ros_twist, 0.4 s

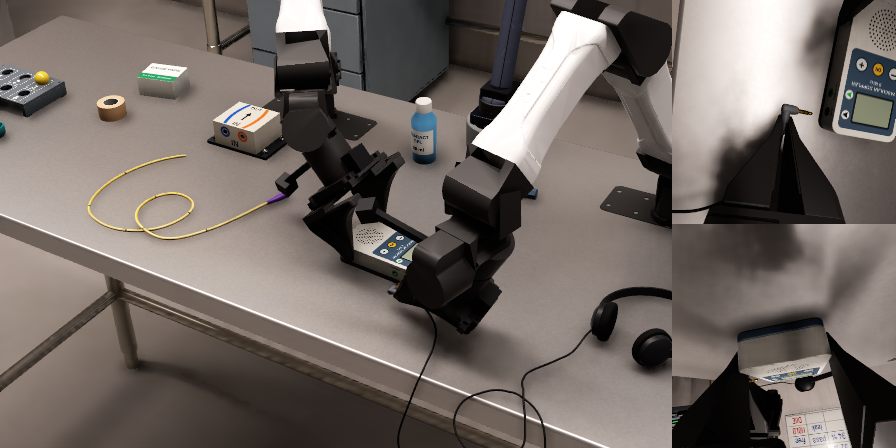R 340 -33 19, 1 63 -77, -100 4 3, 70. L 423 78 29, -14 -49 -86, -99 5 14, 5. Camera 1357 655 882, -67 -48 -56, -55 83 -6

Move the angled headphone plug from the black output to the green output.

right_twist: {linear: {x: 0.000, y: 0.000, z: 0.000}, angular: {x: 0.00, y: 0.00, z: 0.00}}
right_gripper: {position: 0.060}
left_twist: {linear: {x: -0.029, y: -0.037, z: -0.022}, angular: {x: 0.01, y: 0.06, z: -0.02}}
left_gripper: {position: 0.000}
